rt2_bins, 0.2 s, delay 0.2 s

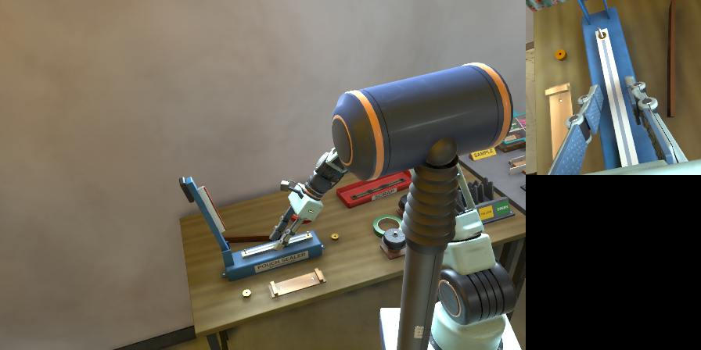R 380 432 85, -23 60 -77, 94 35 0, 34. Base. Camera -523 267 965, 81 16 -57, 11 -99 -13

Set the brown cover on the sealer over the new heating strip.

0 128 128 141 120 125 128 192 128 128 128
